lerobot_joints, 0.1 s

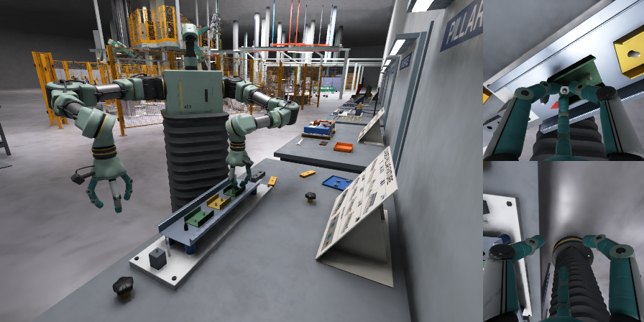R joints 88 50 -101 84 -117 92 -10, 542 -352 135, 0 1 -100, -96 -29 0, 69, tips 0 -42 147, 37 21 147, -37 21 146. L joints 74 26 -91 104 -139 103 -4, 455 83 87, 0 0 -100, 63 -77 0, 17, tips 0 18 146, 12 -8 145, -15 -8 145. Torso joints 448. Base. Camera 1271 -225 492, -88 35 -33, 37 93 1
{"right_j1.pos": 87.6, "right_j2.pos": 50.2, "right_j3.pos": -101.0, "right_j4.pos": 84.0, "right_j5.pos": -117.3, "right_j6.pos": 91.7, "right_j7.pos": -9.9, "right_grip.pos": 48, "right_thumb_x.pos": 0.0, "right_thumb_y.pos": -42.3, "right_thumb_z.pos": 146.6, "right_index_x.pos": 36.6, "right_index_y.pos": 21.1, "right_index_z.pos": 146.7, "right_middle_x.pos": -36.7, "right_middle_y.pos": 21.4, "right_middle_z.pos": 146.3, "left_j1.pos": 73.6, "left_j2.pos": 26.0, "left_j3.pos": -91.3, "left_j4.pos": 104.0, "left_j5.pos": -139.0, "left_j6.pos": 103.0, "left_j7.pos": -4.1, "left_grip.pos": 12, "left_thumb_x.pos": 0.0, "left_thumb_y.pos": 18.1, "left_thumb_z.pos": 145.9, "left_index_x.pos": 12.2, "left_index_y.pos": -7.9, "left_index_z.pos": 144.5, "left_middle_x.pos": -14.7, "left_middle_y.pos": -8.3, "left_middle_z.pos": 145.1, "t1.pos": 448.0, "forward.pos": 0.0, "left.pos": 0.0, "turn_left.pos": 0.0}

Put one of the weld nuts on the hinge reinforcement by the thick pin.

{"right_j1.pos": 87.6, "right_j2.pos": 50.2, "right_j3.pos": -101.0, "right_j4.pos": 84.0, "right_j5.pos": -117.3, "right_j6.pos": 91.7, "right_j7.pos": -9.9, "right_grip.pos": 48, "right_thumb_x.pos": 0.0, "right_thumb_y.pos": -42.7, "right_thumb_z.pos": 146.5, "right_index_x.pos": 36.7, "right_index_y.pos": 21.4, "right_index_z.pos": 146.6, "right_middle_x.pos": -36.7, "right_middle_y.pos": 21.6, "right_middle_z.pos": 146.3, "left_j1.pos": 75.7, "left_j2.pos": 27.0, "left_j3.pos": -90.6, "left_j4.pos": 105.4, "left_j5.pos": -137.5, "left_j6.pos": 104.6, "left_j7.pos": -4.3, "left_grip.pos": 18, "left_thumb_x.pos": 0.0, "left_thumb_y.pos": 18.1, "left_thumb_z.pos": 146.3, "left_index_x.pos": 20.2, "left_index_y.pos": -10.9, "left_index_z.pos": 147.5, "left_middle_x.pos": -18.1, "left_middle_y.pos": -9.7, "left_middle_z.pos": 146.5, "t1.pos": 448.0, "forward.pos": 0.0, "left.pos": 0.0, "turn_left.pos": 0.0}
